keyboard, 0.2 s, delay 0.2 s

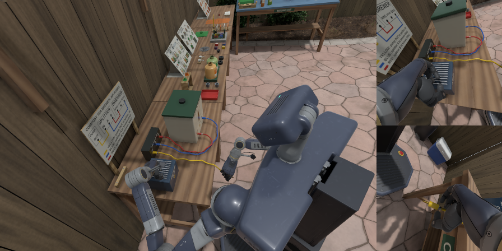R 93 1122 645, -29 94 16, -34 5 -94, 14, tips 18 26 106, 17 68 107, 6 43 74, -10 40 66, -21 40 59. L -253 845 519, 28 96 8, 27 0 -96, 6, tips 18 -32 107, 18 -62 108, 6 -43 74, -4 -39 67, -29 -38 57. Base. Camera 1868, -10 71 70, 99 14 0

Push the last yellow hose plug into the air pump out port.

-
